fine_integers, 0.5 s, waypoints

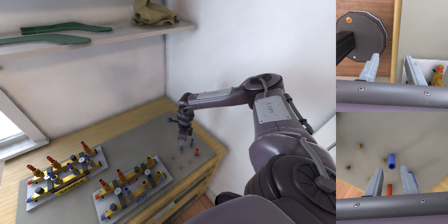R 473 -397 101, 0 0 -100, 64 -77 0, 30. L 308 196 184, 0 0 -100, 100 -4 0, 46. Base. Camera 125 -49 764, 61 -43 -67, -57 -82 0
47346,-39732,10097,-29535,-10669,10,3019,30757,19610,18379,22619,21773,-40,4556,0,0,0

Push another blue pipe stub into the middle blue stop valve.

47519,-39489,6077,-29550,-10674,-4,3019,30753,19646,18379,22612,21767,-47,4556,2,3,1
